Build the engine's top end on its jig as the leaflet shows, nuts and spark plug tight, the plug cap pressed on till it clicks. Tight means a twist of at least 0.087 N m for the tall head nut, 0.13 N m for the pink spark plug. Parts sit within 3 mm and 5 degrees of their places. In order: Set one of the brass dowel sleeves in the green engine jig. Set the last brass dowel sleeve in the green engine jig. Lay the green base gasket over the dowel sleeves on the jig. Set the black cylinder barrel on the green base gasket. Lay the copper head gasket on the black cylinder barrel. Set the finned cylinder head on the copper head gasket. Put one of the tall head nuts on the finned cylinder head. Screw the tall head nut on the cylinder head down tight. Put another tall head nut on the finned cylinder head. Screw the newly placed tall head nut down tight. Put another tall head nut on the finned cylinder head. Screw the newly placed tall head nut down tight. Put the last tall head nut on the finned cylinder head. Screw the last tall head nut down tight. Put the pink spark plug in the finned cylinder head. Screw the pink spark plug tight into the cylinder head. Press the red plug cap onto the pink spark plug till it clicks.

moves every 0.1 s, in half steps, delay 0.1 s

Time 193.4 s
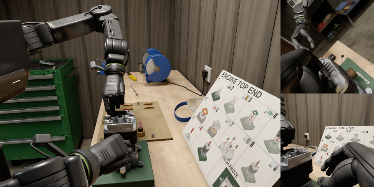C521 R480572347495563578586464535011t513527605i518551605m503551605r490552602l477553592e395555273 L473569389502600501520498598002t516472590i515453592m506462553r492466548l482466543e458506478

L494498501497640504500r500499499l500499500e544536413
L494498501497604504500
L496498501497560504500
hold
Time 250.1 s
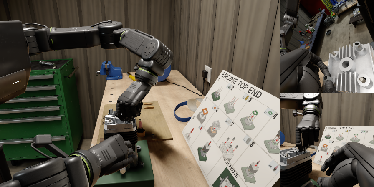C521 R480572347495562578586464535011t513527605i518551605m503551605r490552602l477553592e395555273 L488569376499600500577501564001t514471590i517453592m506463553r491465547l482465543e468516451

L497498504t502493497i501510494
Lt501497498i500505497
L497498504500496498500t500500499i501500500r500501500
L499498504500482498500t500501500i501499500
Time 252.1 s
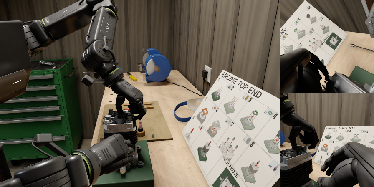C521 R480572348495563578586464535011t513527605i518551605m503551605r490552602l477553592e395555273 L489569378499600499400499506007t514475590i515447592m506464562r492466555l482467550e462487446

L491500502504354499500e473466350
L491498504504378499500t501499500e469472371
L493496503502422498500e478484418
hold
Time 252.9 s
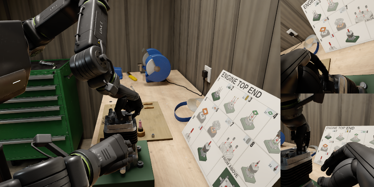C521 R480572347495563578586464535011t513527605i518551605m503551605r490552602l477553592e395555273 L488569378500600500423500436007t515474591i515447592m506464562r492466555l482467550e458482424

L498500502500504500500i500505500
L500500502500506500500i501505500
L499500504500510500500i501505500
L499498504500526500500i500505500
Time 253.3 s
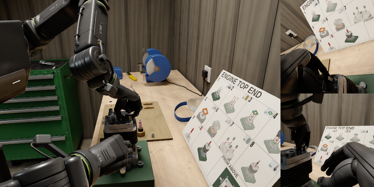C521 R480572347495562578586464535011t513527605i518551605m503551605r490552602l477553592e395555273 L488569378500600500422500438005t514475591i516452592m506464562r492466555l482467550e458482425

L499498504500546500500i500505500
L500498502500582500500t500498499i500501498e508496563
L500500500500612502500t501495498i501503497m500500499r500500499l500500499e523520607
L500498500498634500500t501492497i501506495m500500497r500500497l501500498
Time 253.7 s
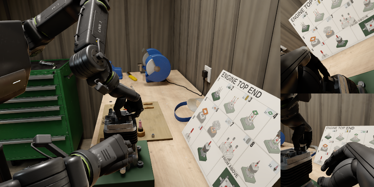C521 R480572347495562578586464535011t513527605i518551605m503551605r490552602l477553592e395555273 L488570378499600501404500472003t514474590i516454592m506464562r492466555l482467550e459482433

L500498500498642500500i502507496
L498498500498644500500t501492497i502508496m500500497l501500498e507540630
L498498500498644500500m500500497r500500498l500500498e504552623
L496498499498632502500i500509495r500500498l500500498
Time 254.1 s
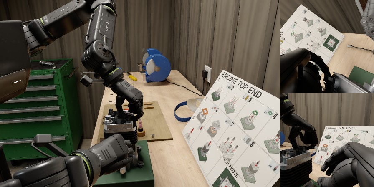C521 R480572347495563578587464535011t513527605i518551605m503551605r490552602l477553592e395555273 L489570377499600502414498551001t514472590i519454592m506463558r492466552l483467547e461488455

L496498501498616502500i499509495m500500497r500500498l500500498
L498498500496602499500e501528535
L498498500496598499500t502494498m500500498r500500498l500499498
L498498500496598499500
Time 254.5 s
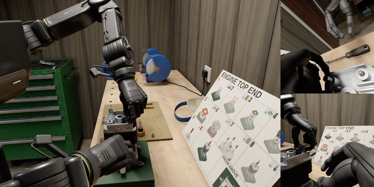C521 R480572347495562578586464535011t513527605i518551605m503551605r490552602l477553592e395555273 L489570377500600502462498592000t514472590i518454592m506463555r492466550l482467545e461493463

L498498502496602501500m500499498r500499498
L496498501498616502500
L496498501498630502500e527594455
L493498503498642502500
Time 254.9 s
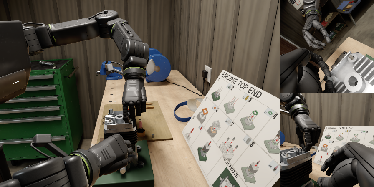C521 R480572347495563578586464535011t513527605i518551605m503551605r490552602l477553592e395555273 L488569376501600502524498597001t514472590i518454593m506462553r492466548l482466544e465511463

L493498503497636504500t502494497r500499499l500499499e524542401
L493498503497596504500
hold
hold
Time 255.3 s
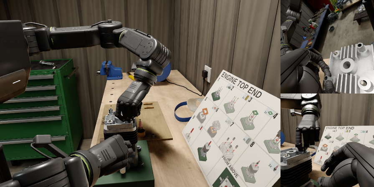C521 R480572347495562578586464535011t513527605i518551605m503551605r490552602l477553592e395555273 L488569376500600500575500566001t514472590i518454592m506462553r492465547l482465543e468516451

L497498505500504500500t502495498r499499499
Lt503496498i499508495
Lt503495498
Lt503494497i500509494
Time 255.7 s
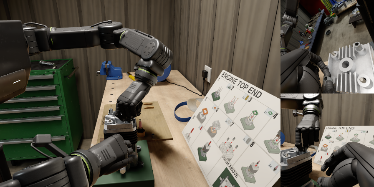C521 R480572347495562578586464535011t513527605i518551605m503551605r490552602l477553592e395555273 L488569376500600500577500564002t515473590i515454592m506462553r491464547l482465543e468516451

L499498504500498500500t500497499i501504498
L499498504500494500500t499500500i501500500
L499498506500480500500t499501500i500499500
L499498504500460500500t500502500i501498500e494486531
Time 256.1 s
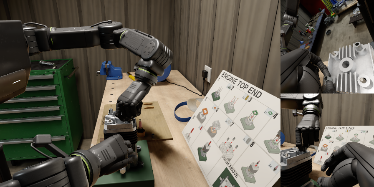C521 R480572347495562578586464535011t513527605i518551605m503551605r490552602l477553592e395555273 L488569376500600500575500567003t514473591i517453593m506462553r491464547l482465543e468516452

L499500504500428500500t500502500i500498500
L501498504500396498500t500504500i500497500
L501498504500372498500t500502500e475440575
L501498504500362498500t500499500i500497500m500500501r500500501l500500501
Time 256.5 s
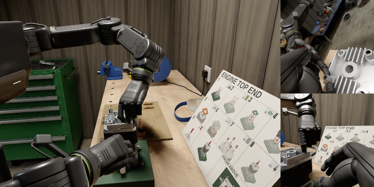C521 R480572347495562578586464535011t513527605i518551605m503551605r490552602l477553592e395555273 L489570377501600502533498594008t514476590i517449593m506462553r491464547l482465543e465510462

L498496502498370500500t500499500i500498499e470374508
L498496502496390499500t500499500r500501501
L496496501496406499500i499498500m500501503r500500501l501501502e467368442
L495498505498416502500i498499500m500501506r500500501l500501502e478418455
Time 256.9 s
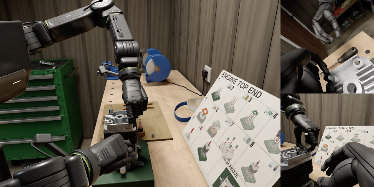C521 R480572348495562578586464535011t513527605i518551605m503551605r490552602l477553592e395555273 L489570377500600502466499594008t514475590i517447592m506463555r491465548l482466544e460489460

L493498505500402502500t500499500m500501506r500501505l501502503e500494488
L497498505498380500500m500500505l501502503
L503496507499362496500r500500503
L503494505499354494500r500500502
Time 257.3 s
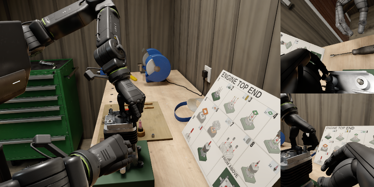C521 R480572348495563578586464535011t513527605i518551605m503551605r490552602l477553592e395555273 L488570378498600501417498556007t514474590i515447592m506464561r491466553l482468548e461489457

L498496502501354496500r500500502l500500501e511492392
L494496501501354496500e497472365
L493498503503354496500e479458349
L493498503504358499500l500499501e464454346
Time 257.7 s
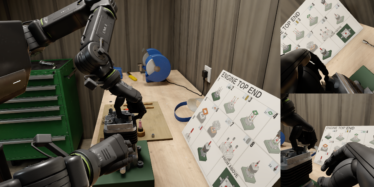C521 R480572347495562578586464535011t513527605i518551605m503551605r490552602l477553592e395555273 L488570378499600499403499477007t514475591i515447592m506463562r491466555l482468549e461486438

L493498503502394498500r500501501e465466381
hold
hold
L497498505502494500500
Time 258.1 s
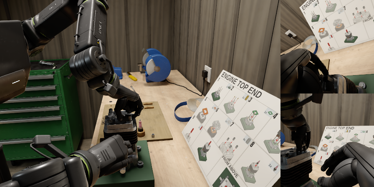C521 R480572347495562578586464535011t513527605i518551605m503551605r490552602l477553592e395555273 L488570378500600500423500436007t514474591i515447592m506463562r491467556l482467550e457482424

hold
hold
hold
L498498500500502500500t500501500i500506500m499500501
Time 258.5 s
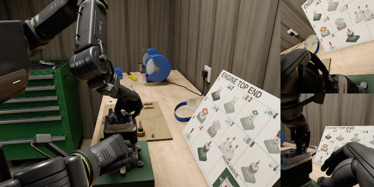C521 R480572347495562578586464535011t513527605i518551605m503551605r490552602l477553592e395555273 L488569378500600501424500435007t514475591i515447592m506463562r491467556l482467550e457482423

L500498502500504500500
L500498502498506500500i500506500
L500498502498510500500i501506499
L498498502500526500500i501506499
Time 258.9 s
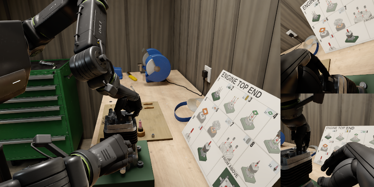C521 R480572347495562578586464535011t513527605i518551605m503551605r490552602l477553592e395555273 L488569378500600500422500438004t514475591i515453592m505464562r491467556l482467550e457481424

L498498502500548500500t500497499i500502498
L498498502500582502500t501494498i501504497m500500498r500499498l501500499e514504570
L500498500500612502500t501491496i502507495m500500497r500500497l501500498e527522611
L500498500498634500500
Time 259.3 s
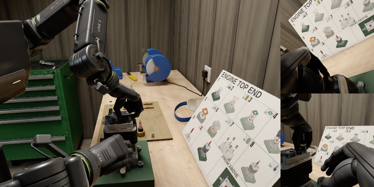C521 R480572347495562578586464535011t513527605i518551605m503551605r490552602l477553592e395555273 L488569378499600501404499472001t515473590i516454592m505464561r491466554l482467549e459481433

L500498500498642500500t501493497i501509495m500500497r500500498l501500498e519540640
L498498500498644500500r500500498l500500498
L498498500498642500500m501500497r500500498e503546617
L496498499498630500500r500500498l500500498
